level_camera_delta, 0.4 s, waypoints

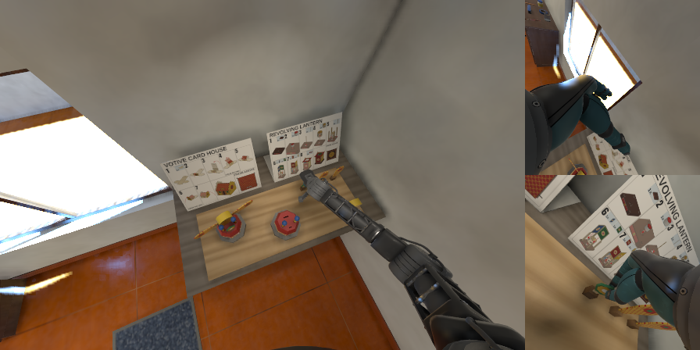R 230 834 375, 27 96 10, -33 -1 95, 0, tips 15 37 125, 16 53 126, 7 44 67, -10 41 60. L -378 148 129, 22 54 81, 95 -31 -6, 96, tips 15 12 123, 21 -106 124, 4 -106 125, -13 -107 122. Base. Head -9 63. Camera 927, 0 89 45, 100 0 0

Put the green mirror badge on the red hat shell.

R490419474499500499500t500507498i501492497m500500500r500500500 L500500500 B500500500 E500500
